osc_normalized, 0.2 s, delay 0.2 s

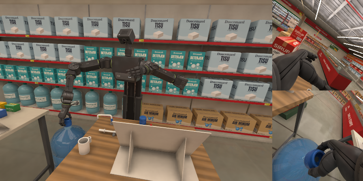R 547 -290 15, -27 0 -96, 96 1 -27, 54, tips 12 7 105, 20 73 105, 5 74 105, -8 34 48, -18 34 43. L 474 182 450, 51 -84 -17, -86 -49 -13, 81, tips 13 10 103, 18 -89 104, 3 -89 105, -11 -90 102, -24 -88 86. Base. Camera 1191 487 574, -90 -31 -30, -34 94 5

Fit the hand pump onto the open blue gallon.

[0.000, 0.000, 0.000, -0.005, -0.001, -0.630, 0.03, 0.000, 0.000, 0.000, 0.000, 0.000, 0.000, 0.000, 0.000, 0.000, 0.000, 0.000, 0.000, 0.000, 0.000, 0.000, 0.000, 0.000, 0.000, 0.000, 0.000, 0.000, -1.00, 0.000, 0.000, 0.000, 0.000, 0.000, 0.000, 0.000, 0.000, 0.000, 0.000, 0.000, 0.000, 0.000, 0.000, 0.000, 0.000, 0.000, 0.000]
